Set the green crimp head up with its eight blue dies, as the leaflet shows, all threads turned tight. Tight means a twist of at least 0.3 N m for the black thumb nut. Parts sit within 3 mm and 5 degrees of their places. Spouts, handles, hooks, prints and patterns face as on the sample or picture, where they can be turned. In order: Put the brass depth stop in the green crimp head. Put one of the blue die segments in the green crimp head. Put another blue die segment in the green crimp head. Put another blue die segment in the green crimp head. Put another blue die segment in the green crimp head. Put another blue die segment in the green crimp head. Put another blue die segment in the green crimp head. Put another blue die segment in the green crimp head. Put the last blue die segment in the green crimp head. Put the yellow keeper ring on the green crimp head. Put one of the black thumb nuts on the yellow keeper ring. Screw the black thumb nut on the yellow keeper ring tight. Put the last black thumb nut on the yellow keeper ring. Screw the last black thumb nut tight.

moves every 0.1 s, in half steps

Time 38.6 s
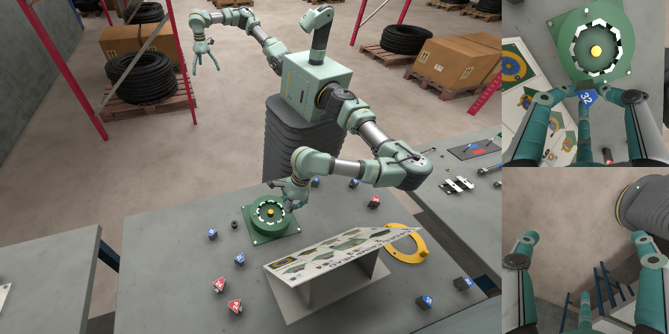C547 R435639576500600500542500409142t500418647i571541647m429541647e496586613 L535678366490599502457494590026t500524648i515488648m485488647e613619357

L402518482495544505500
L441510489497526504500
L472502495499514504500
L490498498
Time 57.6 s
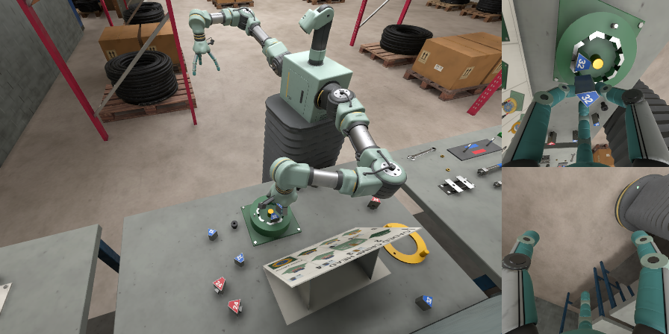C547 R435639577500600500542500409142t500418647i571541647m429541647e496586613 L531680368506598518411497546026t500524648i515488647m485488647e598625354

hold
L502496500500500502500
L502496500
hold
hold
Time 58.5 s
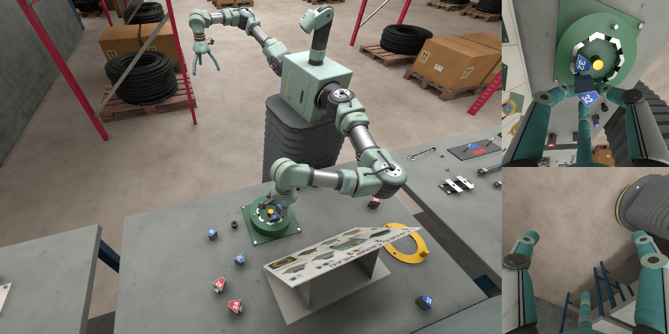C547 R435639576500600500542500409142t500418647i571541647m429541647e496586613 L531681368505598518411496546026t500524648i515488647m485488647e598625354

L504510501
L502512500
L502512500500500500500
L502512502
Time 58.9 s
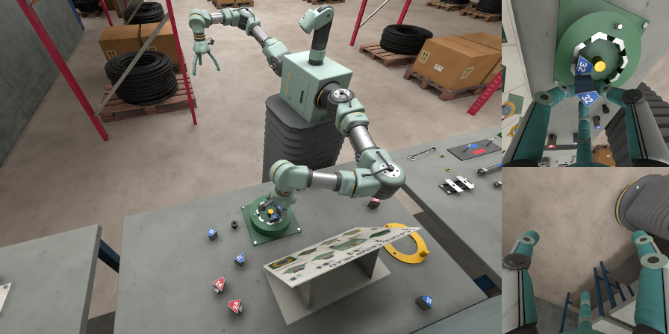C547 R435639576500600500542500409142t500418647i571541647m429541647e496586613 L531683368506598518411497546026t500524648i515488647m485488647e598626354

L502512502
L502512502
L502512502
L500514502
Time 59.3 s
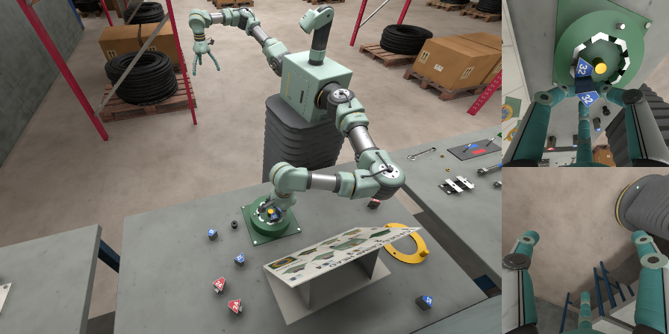C547 R435639576500600500542500409142t500418647i571541647m429541647e496586613 L531685368506598518411497546026t500524648i515488647m485488647e598627355

L500514500
L500514500
L502512500
L502512500
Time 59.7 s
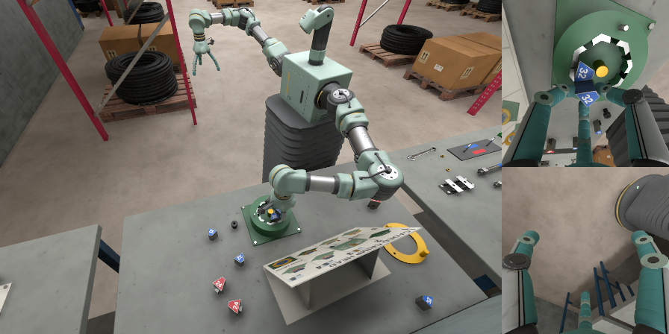C547 R435639576500600500542500409142t500418647i571541647m429541647e496586613 L531688368506598518411497546026t500524648i515488647m485488647e598628355

L502512500
L502512500
L502512500
L502514500
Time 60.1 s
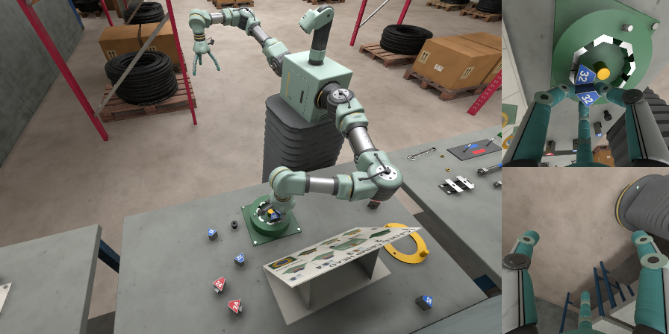C547 R435639577500600500542500409142t500418647i571541647m429541647e496586613 L531690368506598518411497546026t500524648i515488647m485488647e597629355

L502514500
L502514500
L502512500
L502512500
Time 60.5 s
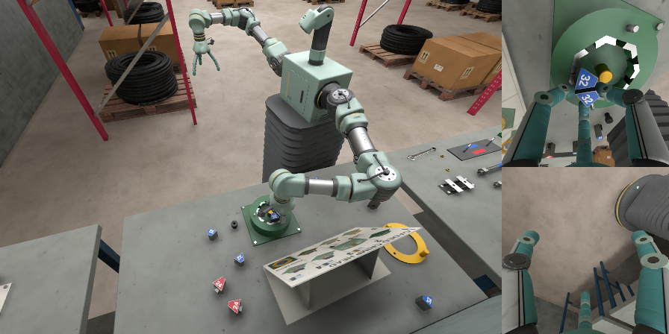C547 R435639577500600500542500409142t500418647i571541647m429541647e496586613 L531693368506598518411497546026t500524648i515488647m485488647e597630355

L502512500
L502510500
L502506500
hold
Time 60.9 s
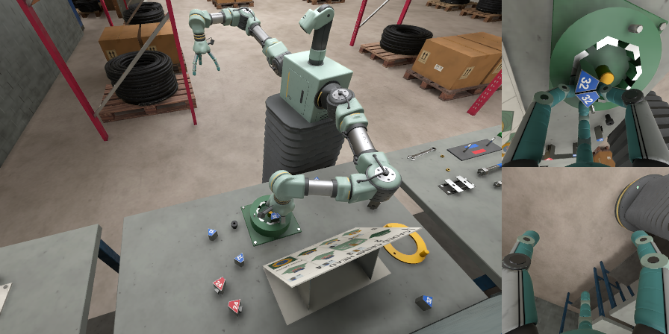C547 R436639577500600500542500409142t500418647i571541647m429541647e496586613 L531695368506598518411497546026t500524648i515488647m485488647e597630355

L502496500
hold
hold
hold
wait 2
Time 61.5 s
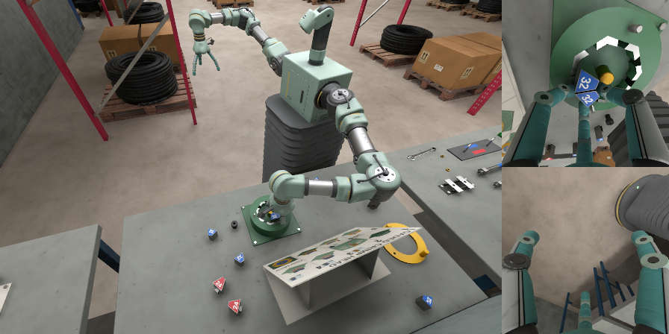C547 R435639577500600500542500409142t500418647i571541647m429541647e496586613 L531695369506598518411497546026t500524648i515488647m485488647e597630355

L502498500t500497499i500502500m500503500
Lt500499500i500501500m500501500
L502488500t500501500i501500500m499500500
L502476500t500501500i502500500m498499500
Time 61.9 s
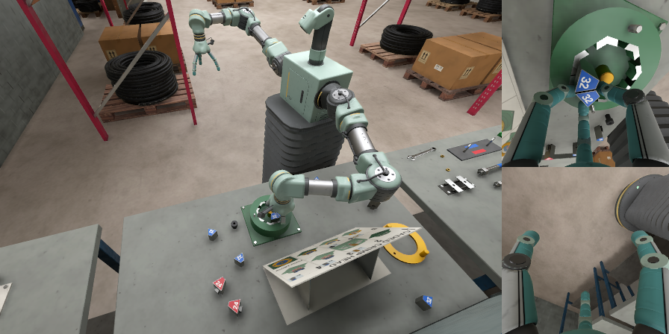C547 R435639577500600500542500409142t500418647i571541647m429541647e496586613 L531694368506598518411497546029t500527649i516487648m484487648e597630355

L502456500t500502499i503499499m497499499
L502440500t500503499i504499499m496498499
L502438502t500510498i514495499m487495499
L502448502t500506499i512496500m489496500
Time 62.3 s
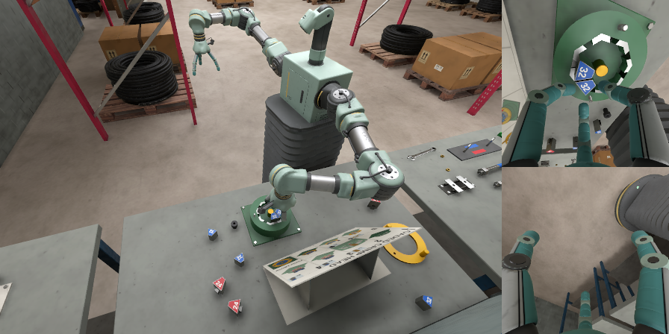C547 R435639577500600500542500409142t500418647i571541647m429541647e496586613 L531688368506598518411497546038t500531647i520486647m480485647e598628355

L502466502t500503499i509497500m491498500
hold
L502490500t500498500
Li500501500
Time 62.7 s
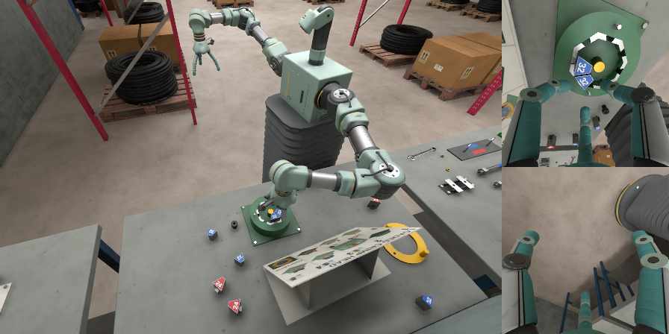C547 R435639577500600500542500409142t500418647i571541647m429541647e496586613 L531684369506598518411497546052t500534647i529483647m471483647e598626355

hold
hold
Lt500508500i491505500m509505500
Li489506501m511507501
Li488507500m511507500
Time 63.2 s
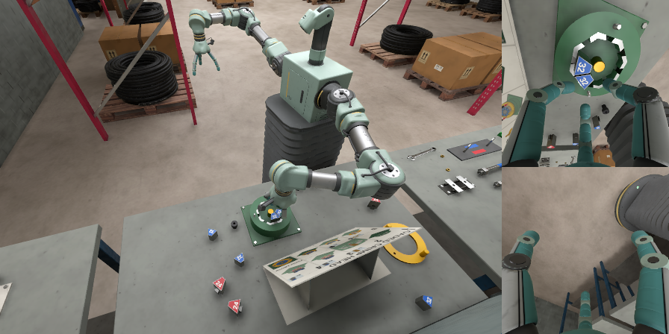C547 R435639577500600500542500409142t500418647i571541647m429541647e496586613 L531683369506598518411497546046t500538647i524487647m476486647e598626354

Li491505500m509505500
Li495503499m505503499
hold
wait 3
L510492500
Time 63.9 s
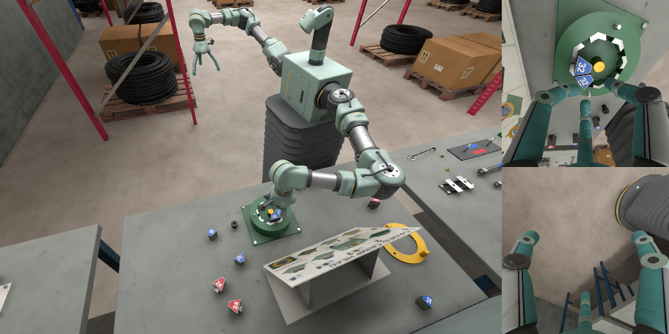C547 R435639577500600500542500409142t500418647i571541647m429541647e496586613 L531683369506598518411497546035t500541647i515491647m485491647e598626354

L522484500498500500500
L555472500494502501500
L591466501491504502500
L632464500487504502500
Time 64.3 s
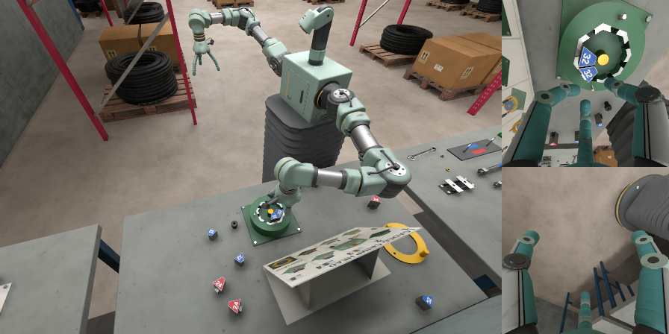C547 R435639576500600500542500409142t500418647i571541647m429541647e496586613 L534681368506598516411498546035t500541647i515491647m485491647e603625355

L661466499486504501500
L677468500484504501500
L685470499482506501500
L687470502482506501500e678454594
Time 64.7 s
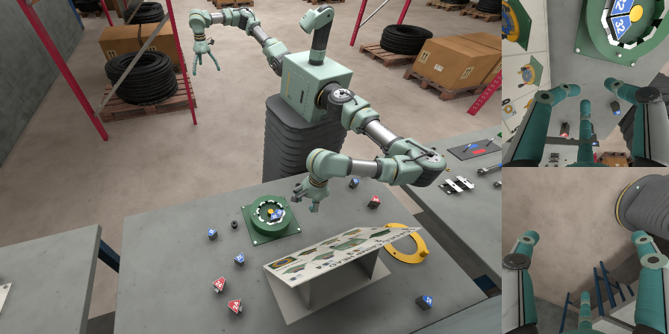C547 R436639577500600500542500409142t500418647i571541647m429541647e496586613 L557677368505599509413500548035t500541647i515491647m485491647e628618362

L687470502482506501500e676458614
L687470502482506499500
L687470502482506499500
L687472502482506499500e651458672
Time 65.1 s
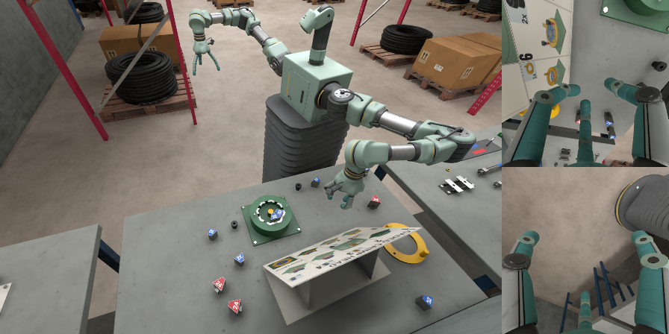C547 R436639577500600500542500409142t500418647i571541647m429541647e496586613 L588672367505600497414505551035t500541647i515491647m485491647e655612380

L687472500484506499500e635464685
L681472488484506499500e611470683
L676474473486506499500e581474665
L665476445e553478624
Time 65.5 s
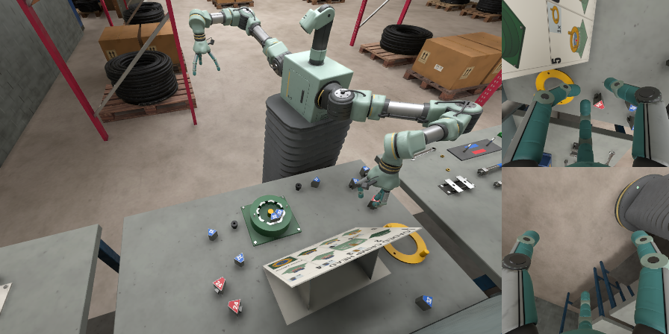C547 R436639577500600500542500409142t500418647i571541647m429541647e495586613 L612668366504599490416509553035t500541647i515491647m485491647e673607407

L655478419494502499500
L647480395496500499500
L642482382e498484502
L639484375498500500500e488488475
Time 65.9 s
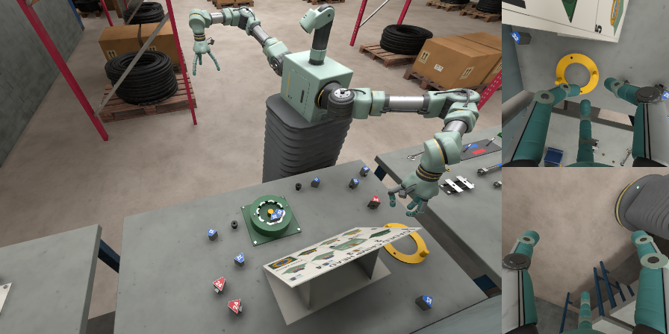C547 R435639577500600500542500409142t500418647i571541647m429541647e495586613 L637665352504599487416511554035t500541647i515491647m485491647e676603416

L631488372e482494456
L609502372e472502432
L577522368e462518410
L531550365e451538391
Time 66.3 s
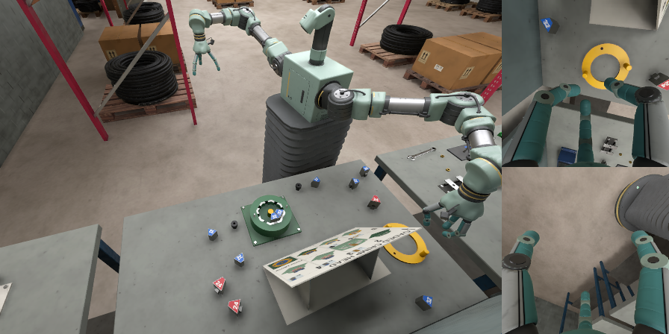C547 R436639577500600500542500409142t500418647i571541647m429541647e495586612 L654664336504599486416511554035t500541647i515491647m485491647e673603408

L489576362
L459594360496502497500
L444604362
L439604365
